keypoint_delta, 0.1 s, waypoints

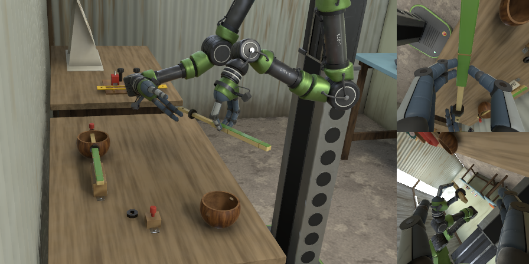R -52 594 1513, 74 24 -63, 30 72 63, 126, tips 0 -73 146, 12 72 147, -12 72 147. L 118 588 1366, 0 100 0, -70 0 -71, 15, tips 0 17 144, 12 -16 146, -12 -16 146. Base. Camera 798, 3 41 91, 100 -7 0

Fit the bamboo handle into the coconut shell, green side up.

R488473470525577513466547557t500498499i500502499m500502499 L500500499509500512489499491t500472486i500527485m500528485 B500499500
